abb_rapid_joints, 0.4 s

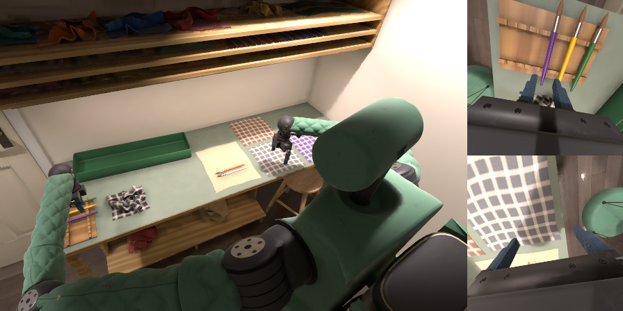R joints 51 65 -62 117 72 -89 -36, 647 -362 109, 0 0 -100, -100 9 0, 110. L joints 52 58 -52 78 71 -89 -83, 829 612 88, 0 0 -100, 100 -9 0, 32. Torso joints 701. Base. Camera -78 426 1045, 61 -41 -68, -52 -85 4
T_ROB_R: MoveAbsJ [50.8,64.5,-62.5,117.3,71.9,-89.2,-35.8], vmax, fine, tool0;
T_ROB_R: g_MoveTo 110.0;
T_ROB_L: MoveAbsJ [51.9,58.4,-52.3,77.6,70.8,-89.4,-82.6], vmax, fine, tool0;
T_ROB_L: g_MoveTo 31.6;
Set_torso [700.7];
Set_base [0.0,0.0,0.0];

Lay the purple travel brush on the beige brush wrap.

T_ROB_R: MoveAbsJ [50.7,64.5,-62.5,117.2,71.8,-89.1,-35.8], vmax, fine, tool0;
T_ROB_L: MoveAbsJ [50.9,57.9,-52.7,71.2,70.3,-85.9,-88.1], vmax, fine, tool0;
Set_torso [702.0];
